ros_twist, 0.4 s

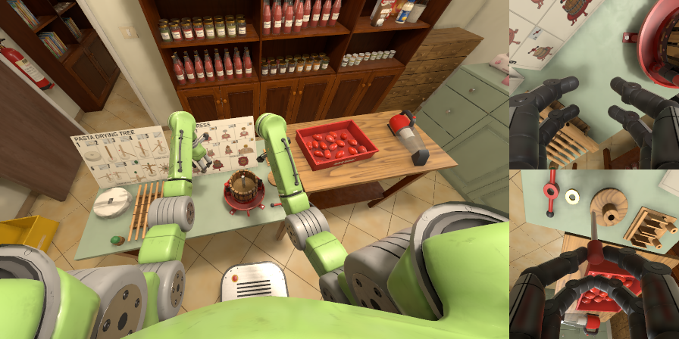R 532 -169 267, 17 -31 -93, 91 41 3, 11, tips 18 -12 146, 18 15 147, -18 5 144, -18 -5 144. L 582 198 209, 0 0 -100, -63 -78 0, 34, tips 19 25 146, 18 -25 147, -18 -25 146, -18 25 146. Base. Head -5 56. Camera 105 -6 857, 55 -5 -83, -10 -100 0

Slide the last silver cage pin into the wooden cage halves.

right_twist: {linear: {x: -0.035, y: 0.181, z: -0.012}, angular: {x: -0.13, y: 0.03, z: -0.72}}
right_gripper: {position: 0.000}
right_thumb: {thumb_x: 0.000, thumb_y: 0.000, thumb_z: 0.000}
right_index: {index_x: 0.000, index_y: 0.000, index_z: 0.000}
right_middle: {middle_x: 0.000, middle_y: -0.004, middle_z: -0.001}
right_ring: {ring_x: 0.000, ring_y: 0.000, ring_z: 0.000}
left_twist: {linear: {x: 0.000, y: 0.002, z: -0.001}, angular: {x: 0.00, y: 0.00, z: 0.00}}
left_gripper: {position: 0.034}
left_thumb: {thumb_x: 0.000, thumb_y: 0.000, thumb_z: 0.000}
left_index: {index_x: 0.000, index_y: 0.000, index_z: 0.000}
left_middle: {middle_x: 0.000, middle_y: 0.000, middle_z: 0.000}
left_ring: {ring_x: 0.000, ring_y: 0.000, ring_z: 0.000}
cmd_vel: {linear: {x: 0.000, y: 0.000}, angular: {z: 0.000}}
head: {pan: 0.00, tilt: 0.00}
